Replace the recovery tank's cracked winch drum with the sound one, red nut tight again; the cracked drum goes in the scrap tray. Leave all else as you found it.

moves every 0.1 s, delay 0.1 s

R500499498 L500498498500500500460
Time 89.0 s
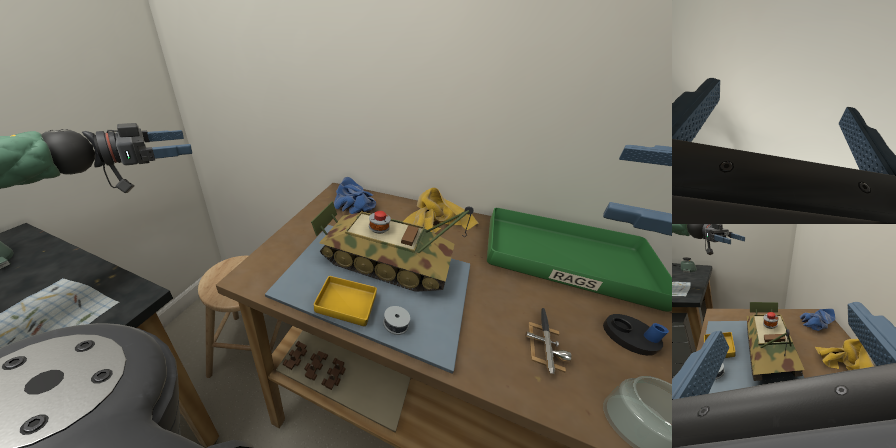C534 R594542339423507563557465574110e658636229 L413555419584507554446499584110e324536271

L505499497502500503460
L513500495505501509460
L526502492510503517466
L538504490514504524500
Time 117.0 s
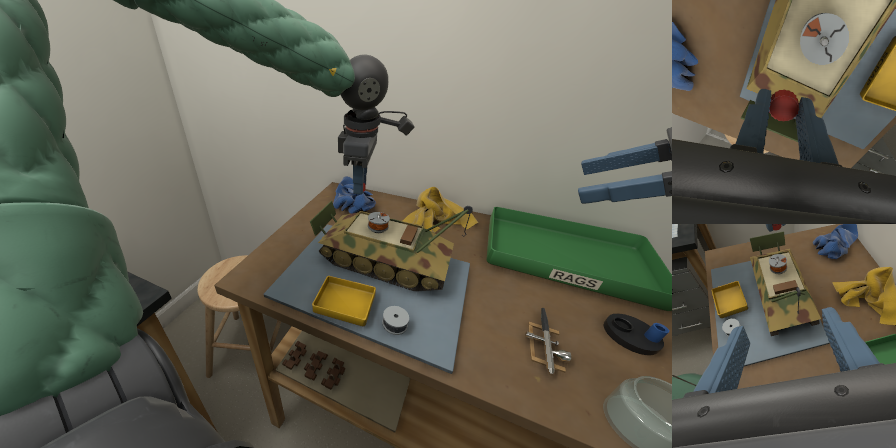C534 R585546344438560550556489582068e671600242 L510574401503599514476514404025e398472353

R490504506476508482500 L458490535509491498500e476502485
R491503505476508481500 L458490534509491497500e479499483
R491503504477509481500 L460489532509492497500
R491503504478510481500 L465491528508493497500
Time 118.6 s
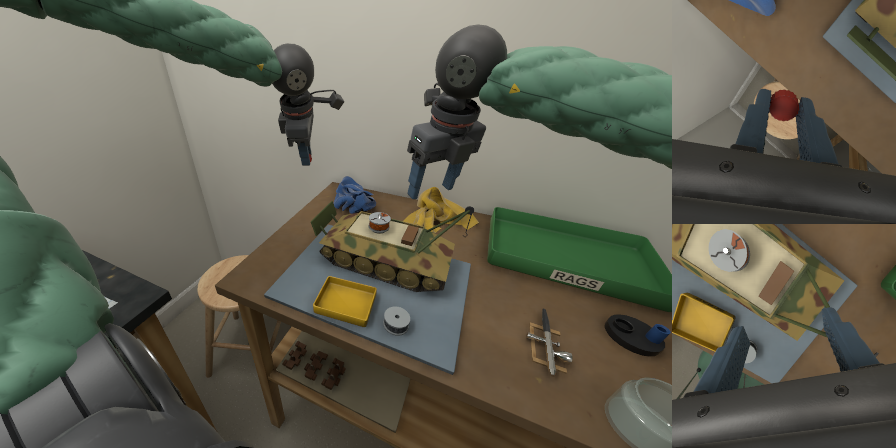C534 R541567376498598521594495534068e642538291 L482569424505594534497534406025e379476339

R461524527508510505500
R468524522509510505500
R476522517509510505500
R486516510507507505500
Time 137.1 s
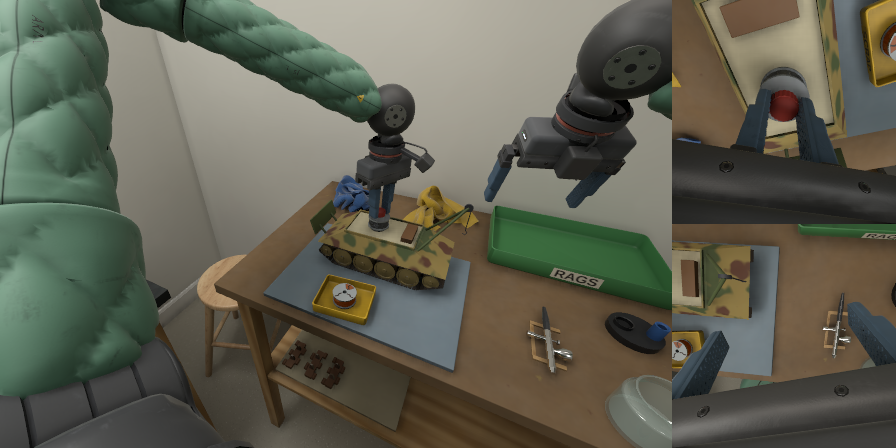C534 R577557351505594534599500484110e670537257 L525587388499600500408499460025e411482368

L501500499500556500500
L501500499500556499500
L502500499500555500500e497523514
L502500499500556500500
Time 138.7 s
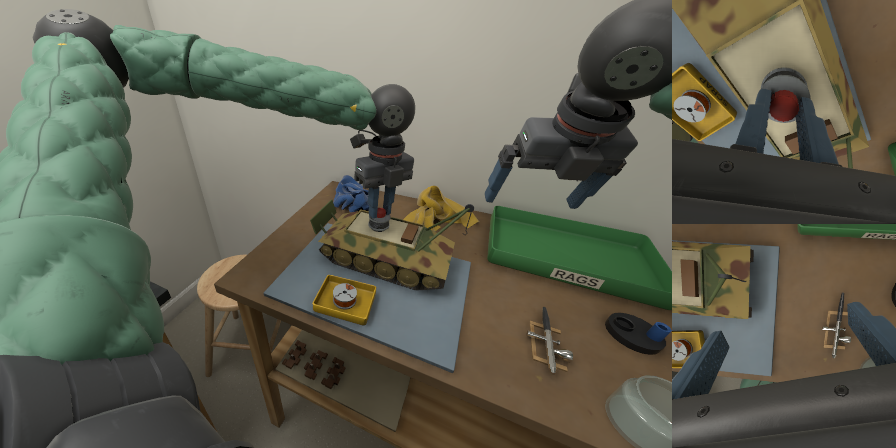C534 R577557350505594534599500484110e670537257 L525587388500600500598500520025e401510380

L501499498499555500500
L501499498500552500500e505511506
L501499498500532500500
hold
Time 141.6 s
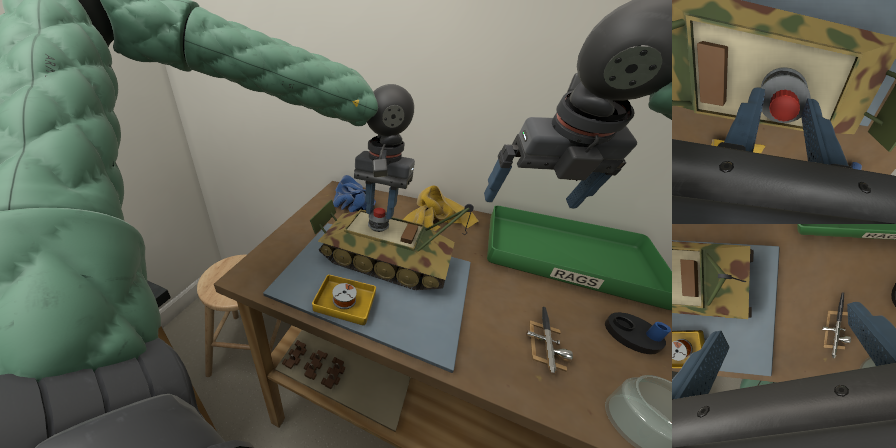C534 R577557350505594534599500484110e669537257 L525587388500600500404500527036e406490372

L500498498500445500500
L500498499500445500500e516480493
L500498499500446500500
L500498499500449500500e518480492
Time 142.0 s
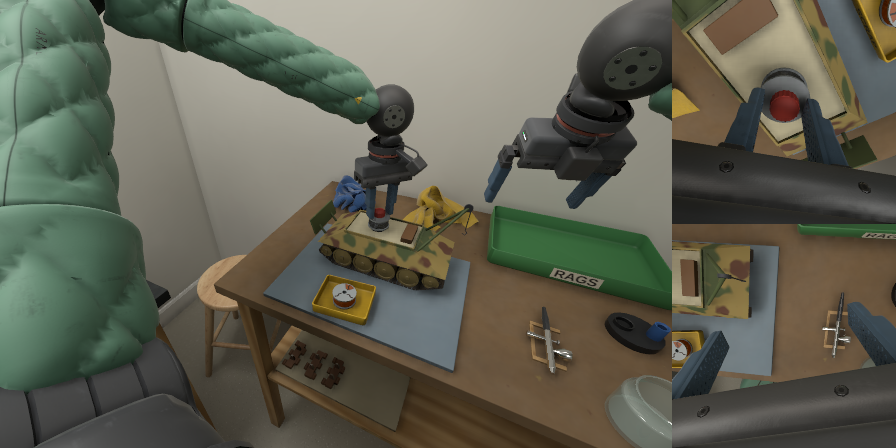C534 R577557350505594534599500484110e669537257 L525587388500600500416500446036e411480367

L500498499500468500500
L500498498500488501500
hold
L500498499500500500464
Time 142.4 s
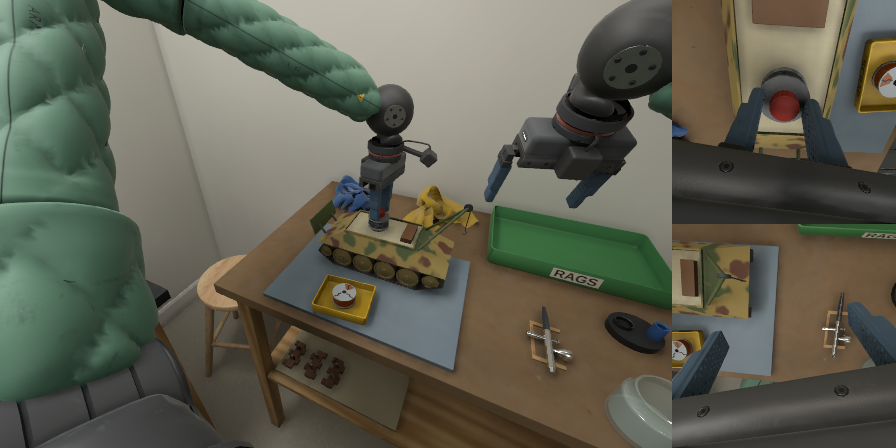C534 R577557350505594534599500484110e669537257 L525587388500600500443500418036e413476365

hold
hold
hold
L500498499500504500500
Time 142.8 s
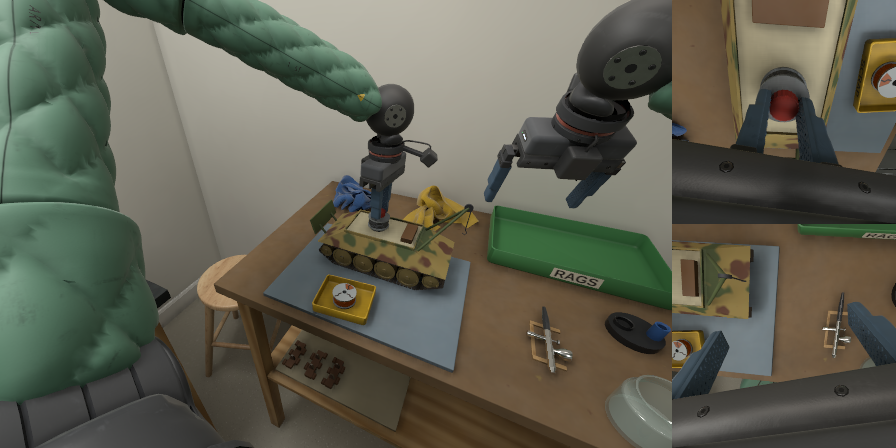C534 R577557350505594534599500484110e669537257 L525587388500600500443500418025e413476365

L500498499500524500500
L500498499500544500500e495524516
L500498499500553500500
L501498499500555500500
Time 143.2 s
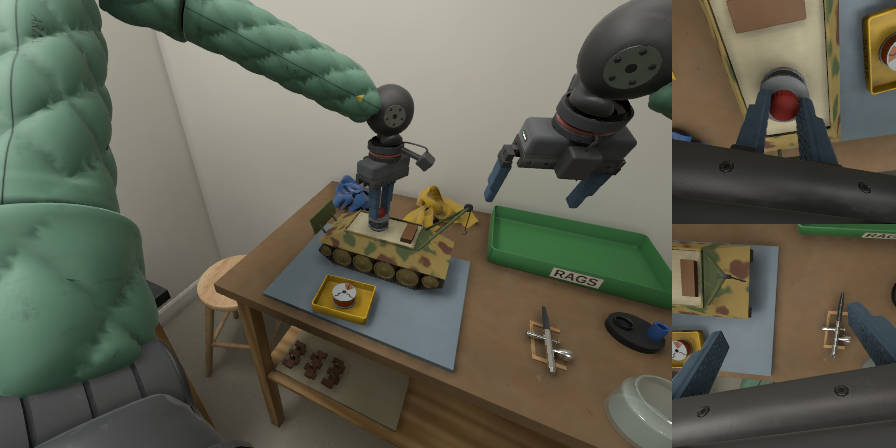C534 R577557350505594534599500484110e669537257 L525587388500600500413500451025e409483369

L501498499500556500500e496525516
L501498499500555500500
L501498499500556500500
L501498498500554500500e499521512
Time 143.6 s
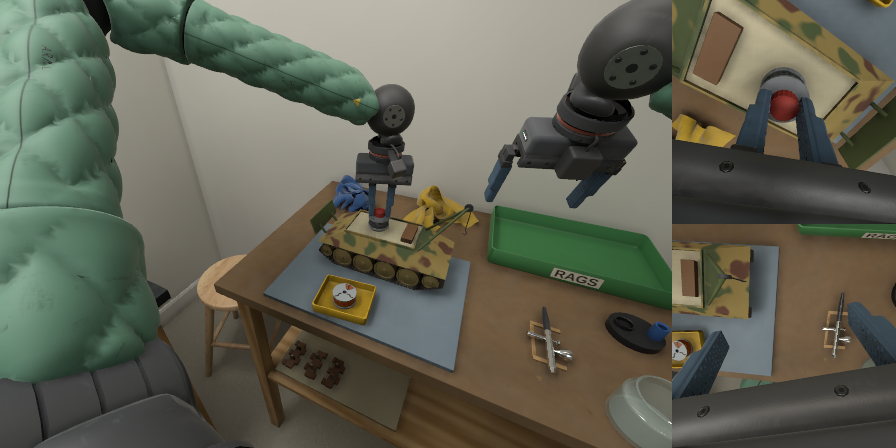C534 R577557350505594534599500484110e670537257 L525587388500600500405500532025e406492373

L501498498500555500500
L500498498499555500500
L501498498500556500500e501517510
L501498498500554500500
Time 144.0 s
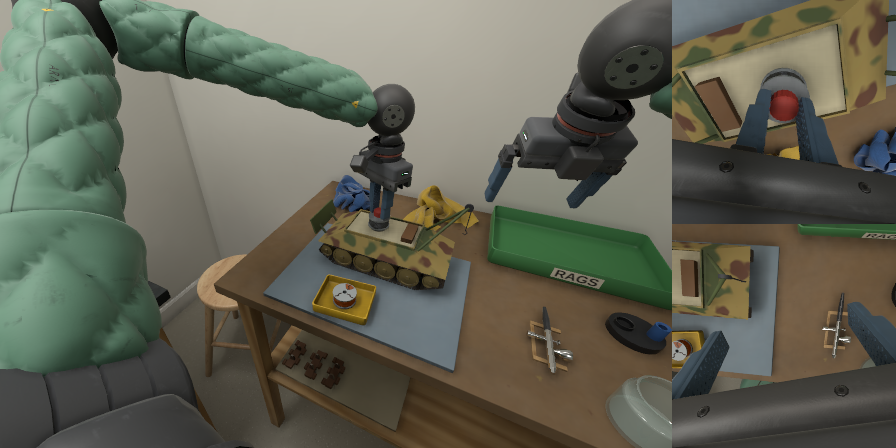C534 R577557350505594534599500484110e670537257 L525587388499600500461500592025e403500376

L501498498499554500500
L501498498500555500500e501515508
L501498498500555500500
L501498498499556500500
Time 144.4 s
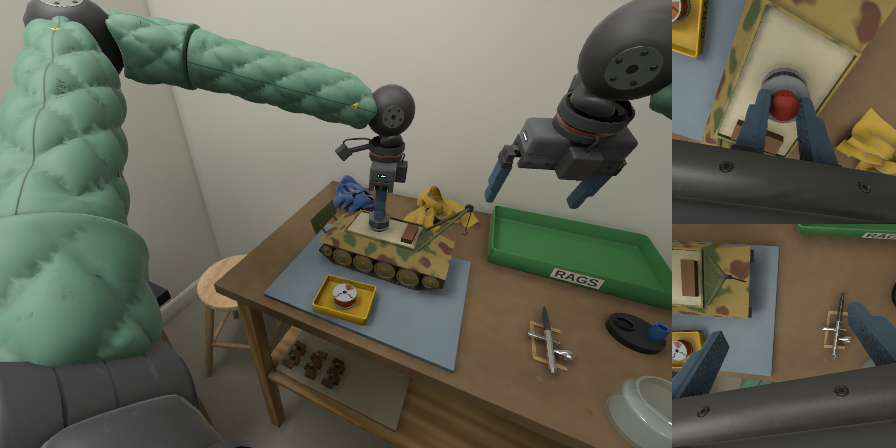C534 R577557350505594534599500484110e670537257 L525587388499600500542500591025e402505378

L501498498499554500500e502513507
L501498498499554500500
L501498498499556500500
L501498498500555500500e503512507
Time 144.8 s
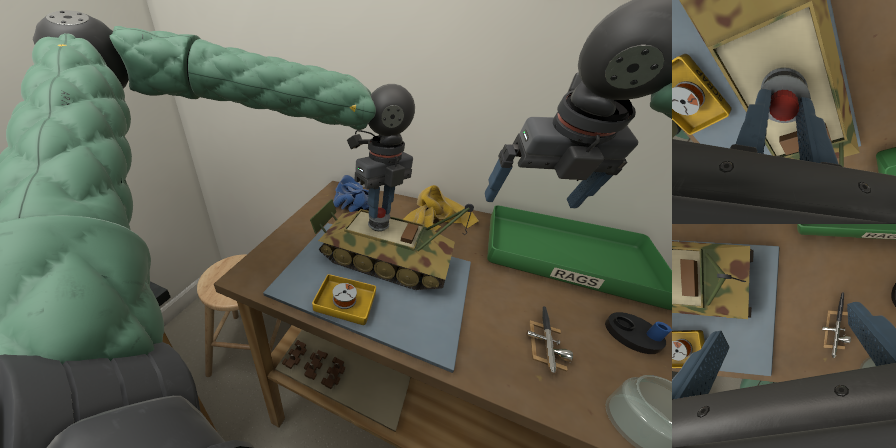C534 R577557350505594534599500484110e670537257 L525587388500600500595500530025e401509380

L501498498500554500500
L500498498499552500511
L501498498499532500500
L500498498500510500500
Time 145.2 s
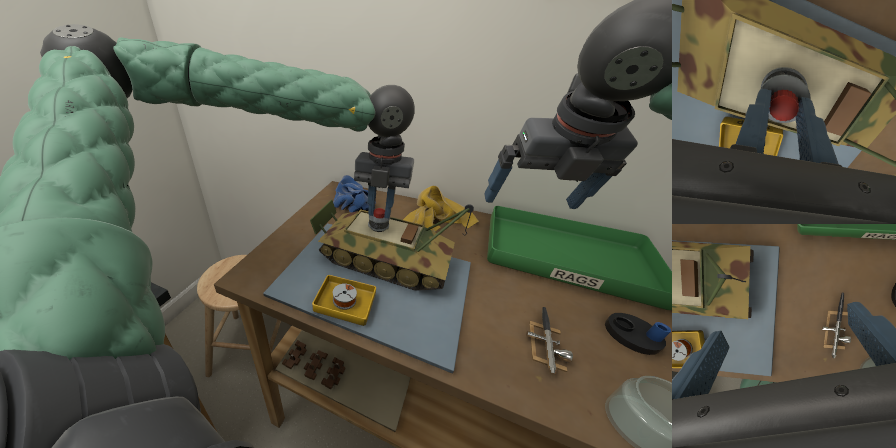C534 R577557350505594534599500484110e670537256 L525587388500600500589500455025e400513381

hold
L500499499500496500500e504504503
L500499499500477500500e506502503
L500499499500456500500
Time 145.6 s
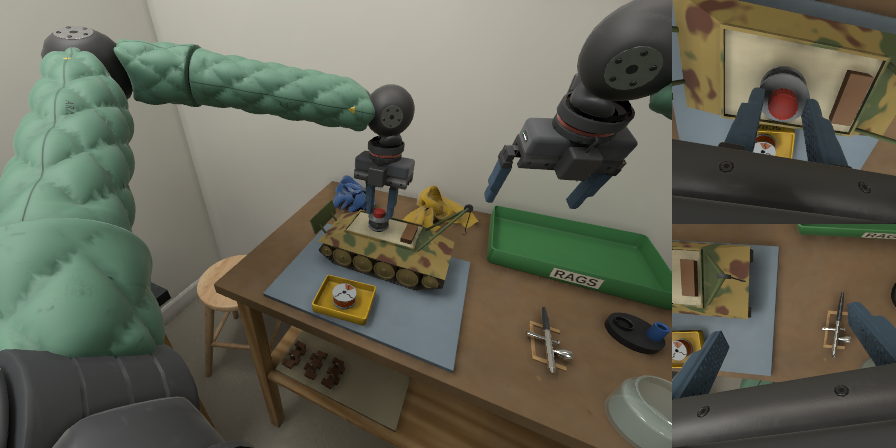C534 R577557350505594534599500484110e669537257 L525587388500600500591500458036e400513381

L500498498500446500500
L500498498500445500500e506493500
L500498499500445500500
L500499499500445500500
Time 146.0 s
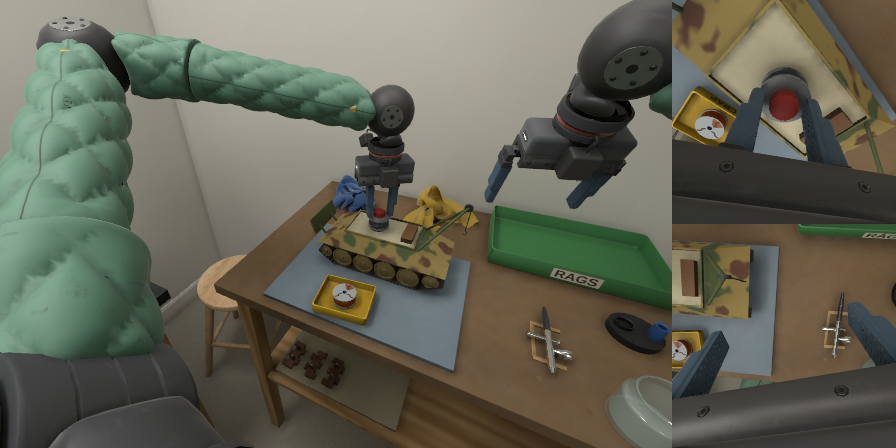C534 R577557350505594534599500484110e669537257 L525587388500600500594500535036e401509380

L500498499501444500500e508489499
L501497498501445500500
L500498498500445500500e508490499
L500498498500445500500
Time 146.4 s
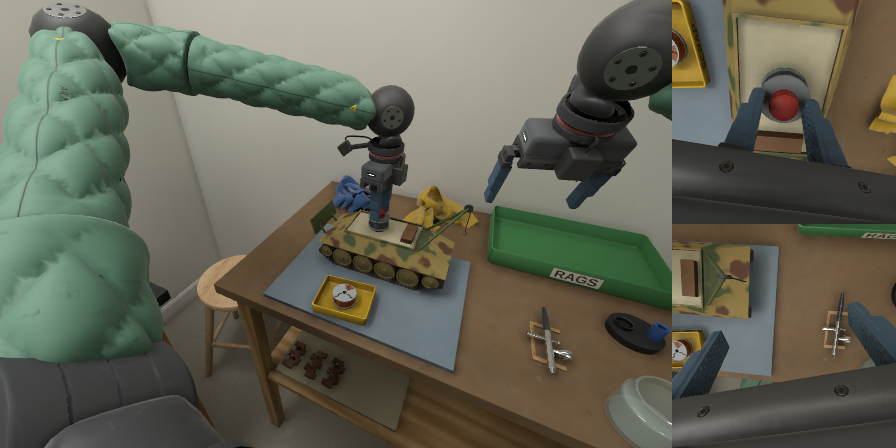C534 R577558350505594534599500484110e669537257 L525587388500600500535500594036e402504378

L500499499500446500500e508489498
L500498499500446500500
L500498499500446500500e509488498
L500497499501444500500
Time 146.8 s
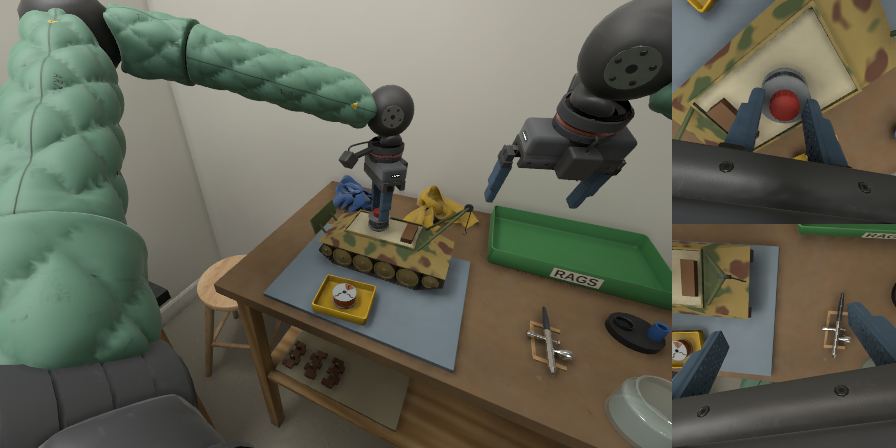C534 R577557350505594534599500484110e669537257 L525587388500600499455501589036e404498375

L500499498501446500500e511486497
L501498498500446500500
L500498499500444500500e513483495
L500498499500445500500
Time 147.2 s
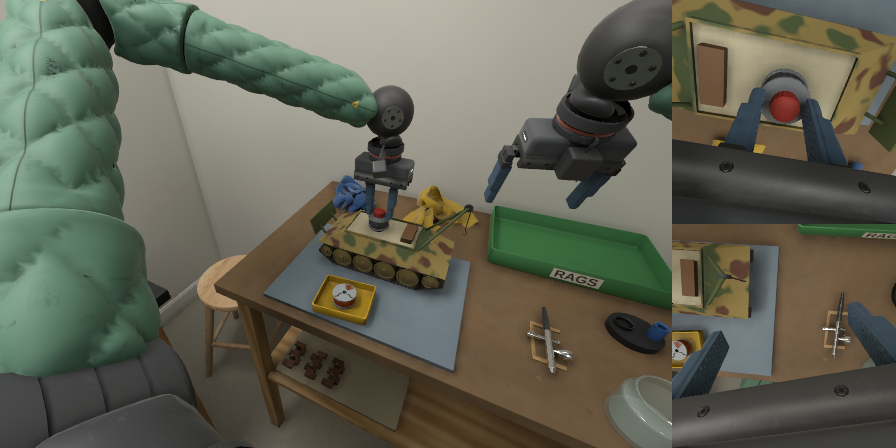C534 R577557350505594534599500484110e669537257 L525587388500600500404500527036e406491372

L500499498500445500500e515481494
L500498498500446501500
L500498499500446501500e518479493
L500498499500448500500
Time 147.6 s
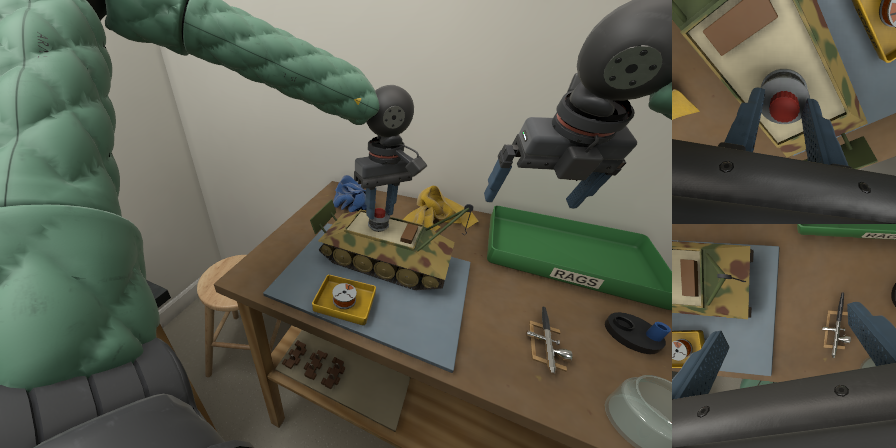C534 R577557350505594534599500484110e669537257 L525587388500600500415500447036e411481368

L500498499501468500500
hold
L500498499500499500500
hold
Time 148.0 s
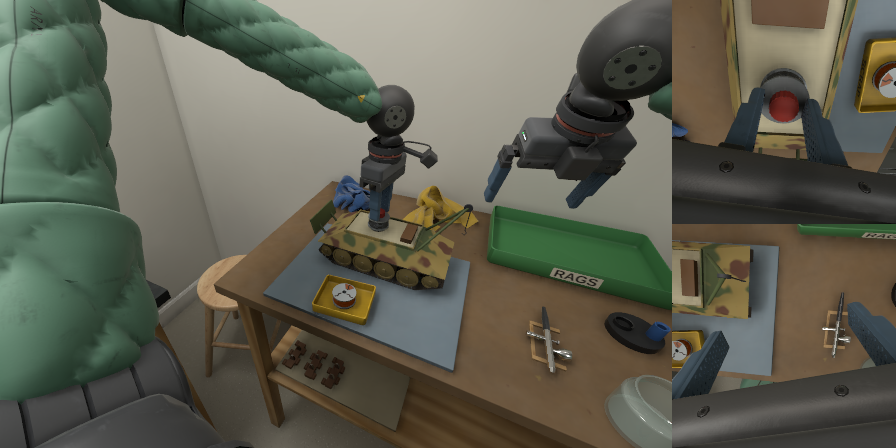C534 R577557350505594534599500484110e669537257 L525587388500600500442500418036e413477365

L500498498500500500464
L500498498
hold
hold
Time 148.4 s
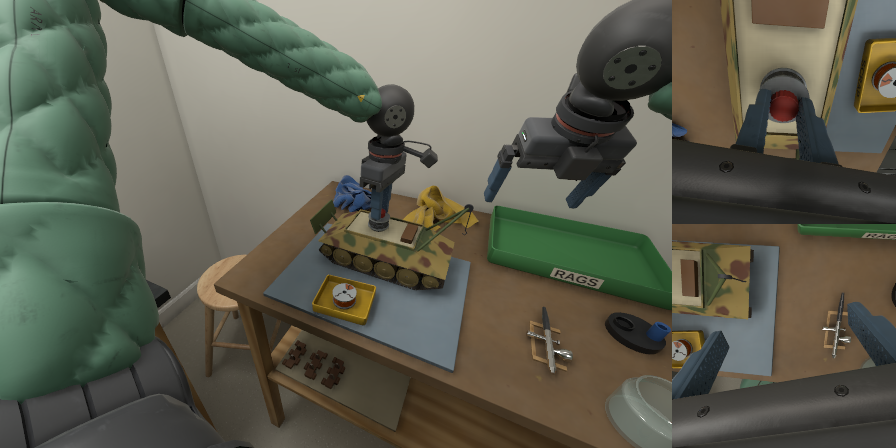C534 R577557350505594534599500484110e669537257 L525587388500600500442500418024e413477365

L500498499500504500500
L500498499500523500500e499516512
L500499499500544500500
L500499499500554500500
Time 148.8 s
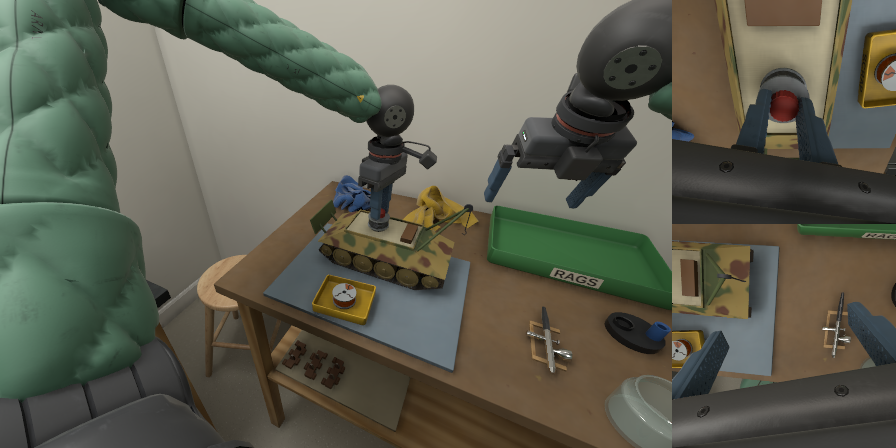C534 R577557350505594534599500484110e669537257 L525587388500600500424500434024e410482368

L500499499500555500500e495526516
L500498499500554500500
L501498499500554500500e498522513
L501498499500556500500
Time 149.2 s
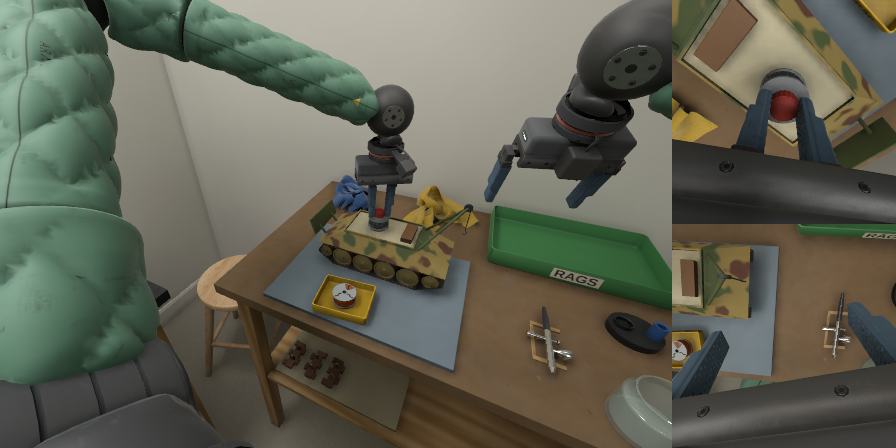C534 R577557350505594534599500484110e669537257 L525587388500600500401500511024e406491372

L501498499500556500500e500520512
L501498499500555500500
L501498499500555500500e501517510
L501498498500556500500
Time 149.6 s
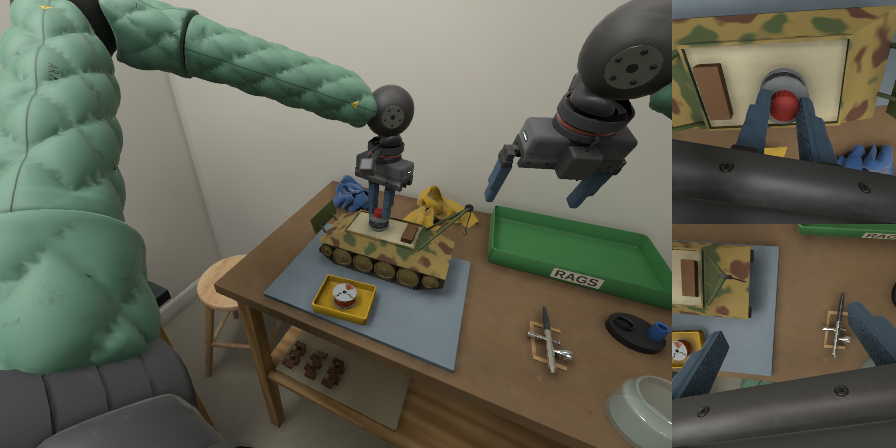C534 R577557350505594534599500484110e670537257 L525587388500600500441500581024e403499376

L501498498500556500500e502516509
L501498498500555500500
L501498498500555500500e503514508
L501498498500556500500
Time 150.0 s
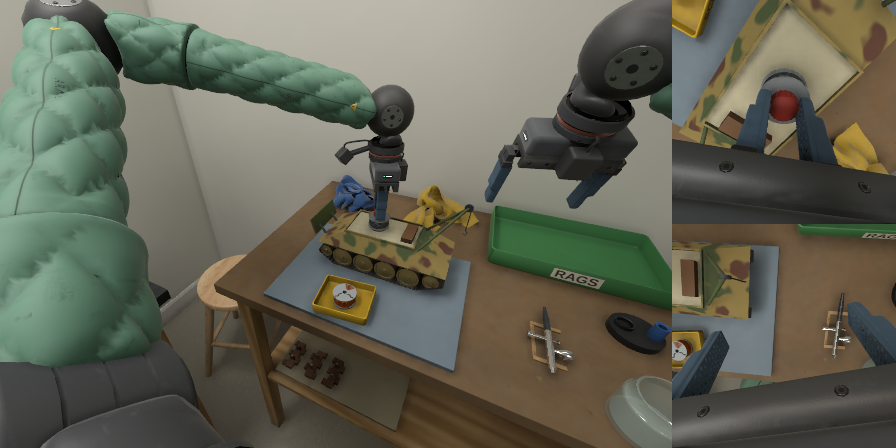C534 R577557350505594534599500484110e670537256 L525587388500600500522500598024e402505378

L501498498500555500500e503513507
L501498498500556500500
L501498498500554500500
L501498498500556500500e503512507
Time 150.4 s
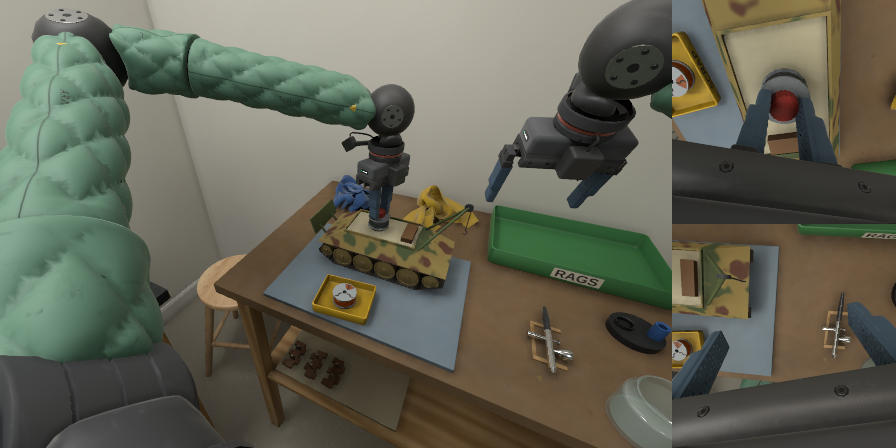C534 R577557350505594534599500484110e670537256 L525587388500600500587500549024e401509379

L501498498500555500500
L501498497499556500500
L501498497499551500512e503511506
L500498497499532500500
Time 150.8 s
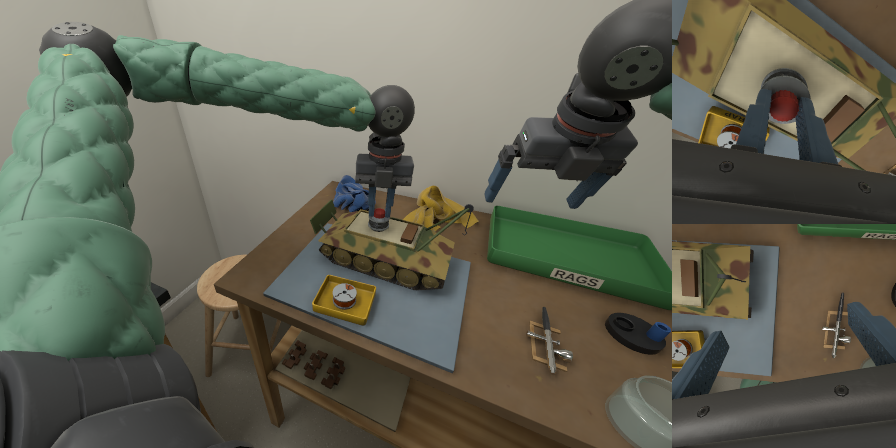C534 R577557350505594534599500484110e670537257 L525587388500600500595500470024e400514381

L500498498500512500500
hold
L500499498500496500500
L500499499499476500500
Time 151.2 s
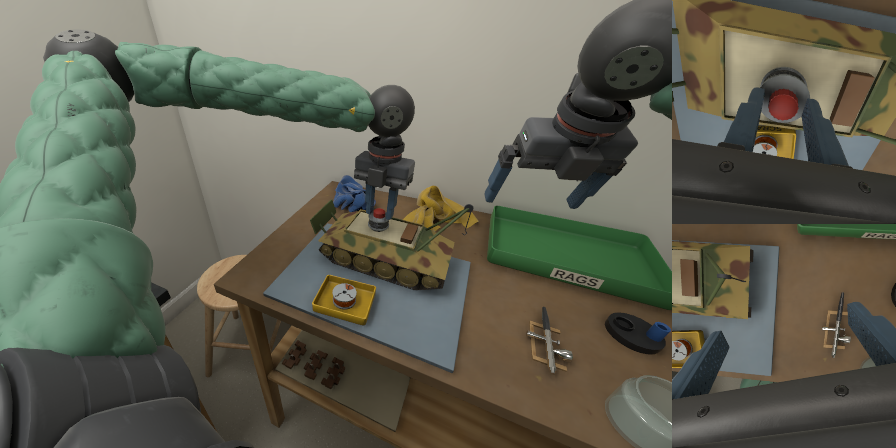C534 R577557350505594534599500484110e669537257 L525587388500600501588500452036e400514381

L500499499500456500500
L500498499500447500500e506493500
L500498498500445500500
L500498499500444500500e507493500
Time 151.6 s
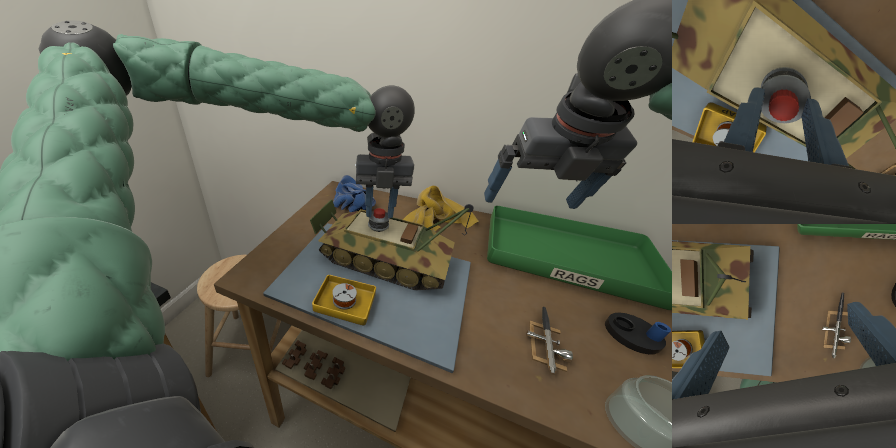C534 R577557350505594534599500484110e669537257 L525587388500600500599500515036e401510380

L500498498501445500500
L500499498501446500500e507491499
L500498499500445500500
L500498499500445500500e507490499
